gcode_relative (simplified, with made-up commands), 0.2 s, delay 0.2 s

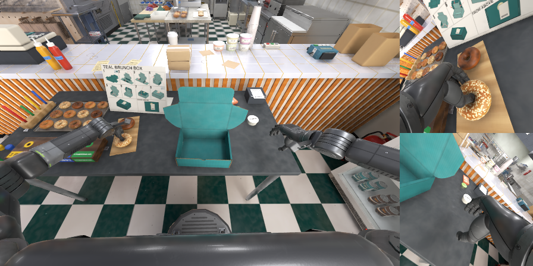R 412 -361 156, 17 3 -99, 97 17 17, 60, tips 15 10 124, 21 84 126, 4 84 125, -12 85 122, -27 87 109. L 549 442 36, 2 1 -100, -90 -44 -2, 31, tips 15 -23 124, 21 -69 125, 4 -69 125, -12 -65 122, -28 -66 109. Base. Head -1 51. Camera 69 -2 655, 62 -1 -78, -2 -100 0

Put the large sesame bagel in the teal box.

T1 G91 G1 X-0.6 Y0.0 Z0.3 A0.0 B0.0 C0.0 S60.0
T2 G91 G1 X-25.5 Y-43.4 Z17.2 A-1.3 B-0.5 C-10.4 S15.1
